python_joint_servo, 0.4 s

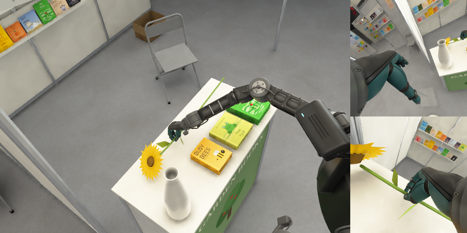R joints 92 44 -124 64 -110 29 -108, 724 -403 1116, 12 16 -98, 90 -44 4, 4, tips 15 37 124, 21 57 125, 4 56 125, -12 55 122. L joints -4 125 42 99 123 -77 20, 451 305 1641, 2 -3 -100, -97 22 -3, 96, tips 15 12 123, 21 -106 124, 4 -106 125, -13 -107 122. Torso joints 596. Base. Camera 483 511 2452, 15 -62 -77, -99 -11 -10
right.servo_j([1.605, 0.774, -2.167, 1.124, -1.921, 0.511, -1.878])
right.gripper.move(0.004)
right.move_thumb(0.015, 0.037, 0.124)
right.move_index(0.021, 0.057, 0.125)
right.move_middle(0.004, 0.056, 0.125)
right.move_ring(-0.012, 0.055, 0.122)
left.servo_j([-0.066, 2.175, 0.736, 1.724, 2.139, -1.349, 0.349])
left.gripper.move(0.096)
left.move_thumb(0.015, 0.012, 0.123)
left.move_index(0.021, -0.106, 0.124)
left.move_middle(0.004, -0.106, 0.125)
left.move_ring(-0.013, -0.107, 0.122)
torso.move(0.596)
base.move(0.000, 0.000, 0.000)

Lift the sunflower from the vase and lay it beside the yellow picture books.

right.servo_j([1.545, 0.742, -2.165, 1.067, -1.945, 0.467, -1.851])
right.gripper.move(0.000)
right.move_thumb(0.015, 0.059, 0.115)
right.move_index(0.020, 0.043, 0.120)
right.move_middle(0.004, 0.051, 0.123)
right.move_ring(-0.012, 0.053, 0.120)
